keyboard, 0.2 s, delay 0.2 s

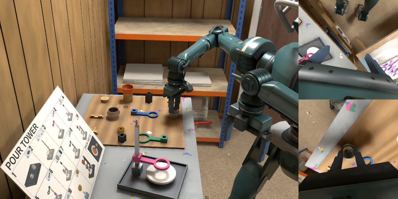R 118 707 1193, 0 100 0, -63 0 -77, 34. L 279 556 726, 0 100 0, 60 0 -80, 110. Base. Camera 754, 1 49 87, 100 -1 0

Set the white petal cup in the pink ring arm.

R> a5 r15 s25 e7 x34
